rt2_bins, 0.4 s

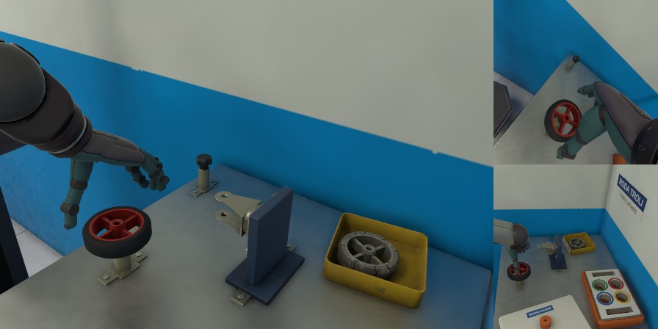R 437 -17 958, 0 0 -100, 15 99 0, 96, tips 15 -21 118, 20 111 122, 4 115 120, -13 116 116, -28 112 97. Base. Camera 812 -351 1286, -38 79 -48, 89 45 5

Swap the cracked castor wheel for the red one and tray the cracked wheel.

0 128 126 117 128 128 128 0 128 129 128 128 128 128 128 127 128 128 128 128 128 127 128 128 128 128
